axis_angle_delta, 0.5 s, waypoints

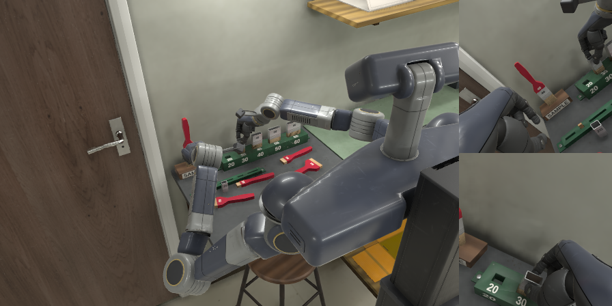R 714 24 91, 4 28 -96, 100 -2 4, 2, tips 17 35 124, 16 58 125, 7 45 63, -10 43 56, -22 42 51. L 563 237 163, 30 -2 -95, -95 9 -30, 8, tips 15 -31 124, 15 -63 125, 7 -44 74, -10 -41 66, -21 -39 59. Base. Camera -401 527 959, 74 -30 -60, -42 -90 -7

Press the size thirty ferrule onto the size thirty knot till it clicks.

right position: 0.0 0.0 -0.2; rotation: -0.57 0.81 -0.14 1.2; gripper: 0.8; thumb: 0.1 -0.5 0.0; index: 0.0 0.4 0.0; middle: 0.0 0.0 0.0; ring: 0.0 0.0 0.0; little: 0.1 0.0 0.0
left position: 0.3 0.0 -0.1; rotation: -0.24 0.97 0.00 0.1; gripper: 0.8; thumb: 0.0 0.0 0.0; index: 0.0 0.0 0.0; middle: 0.0 0.0 0.0; little: -0.1 0.0 0.0
base: 0.0 0.0 0.0
